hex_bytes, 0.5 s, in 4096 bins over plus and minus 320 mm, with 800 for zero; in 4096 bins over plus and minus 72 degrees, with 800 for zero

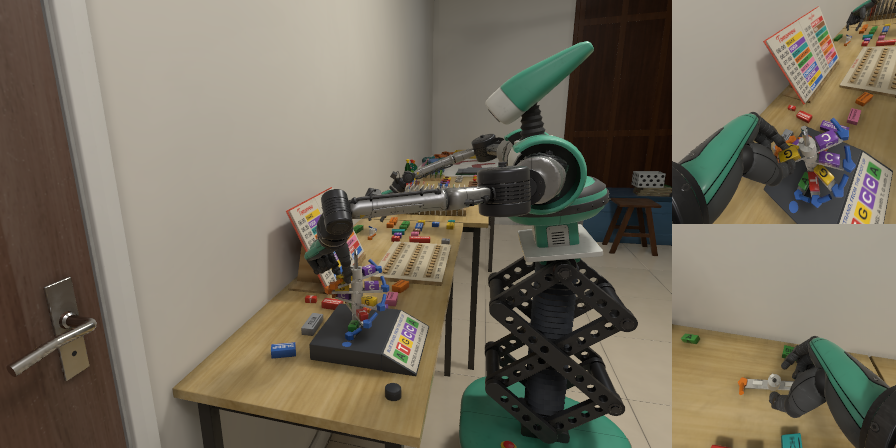R 152 445 1785, -23 90 -38, -85 0 53, 25, tips 15 19 124, 15 74 125, 7 43 74, -10 40 66, -21 39 60. L 0 347 885, 28 93 22, 58 1 -81, 6, tips 16 -32 124, 16 -61 125, 7 -46 63, -10 -43 56, -22 -42 51. Base. Camera 519, -1 25 97, 100 4 0

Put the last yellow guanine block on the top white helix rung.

7AD8399268068027F4BD88008008008008008008008008008008008008008008007FC7FF7D9800800800DEE7FF8418087FC7BE8098008008008027FF806800800800800800800
